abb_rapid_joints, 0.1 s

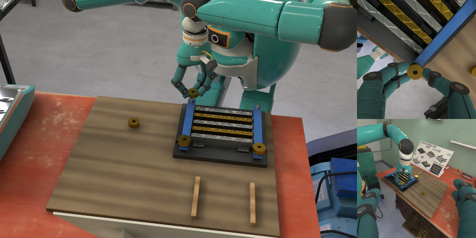R joints 21 66 95 144 -45 86 -88, 247 -266 317, 63 71 -32, 78 -58 23, 126, tips 0 -75 146, 12 74 147, -12 74 147. L joints 131 43 -80 115 -75 84 62, 376 -17 82, -1 0 -100, 79 -62 -1, 20, tips 0 18 145, 12 -20 147, -12 -18 146. Torso joints 348. Base. Camera 1238 272 725, -73 -27 -63, -38 93 3
T_ROB_R: MoveAbsJ [21.1,66.1,94.8,143.5,-44.8,85.7,-88.0], vmax, fine, tool0;
T_ROB_R: g_MoveTo 126.1;
T_ROB_R: Set_thumb [0.0,-74.9,145.6];
T_ROB_R: Set_index [11.5,73.6,146.7];
T_ROB_R: Set_middle [-11.5,73.6,146.7];
T_ROB_L: MoveAbsJ [131.3,42.7,-80.1,115.0,-74.8,83.8,61.8], vmax, fine, tool0;
T_ROB_L: g_MoveTo 20.1;
T_ROB_L: Set_thumb [0.0,18.1,145.3];
T_ROB_L: Set_index [11.5,-20.3,146.6];
T_ROB_L: Set_middle [-11.5,-17.8,145.7];
Set_torso [348.2];
Set_base [0.0,0.0,0.0];

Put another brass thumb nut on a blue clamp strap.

T_ROB_L: MoveAbsJ [131.0,42.3,-80.3,114.8,-75.2,83.5,62.2], vmax, fine, tool0;
T_ROB_L: g_MoveTo 5.1;
T_ROB_L: Set_thumb [0.0,8.3,142.0];
T_ROB_L: Set_index [11.5,-10.6,143.5];
T_ROB_L: Set_middle [-11.5,-13.3,143.9];
Set_base [-0.1,0.0,0.0];
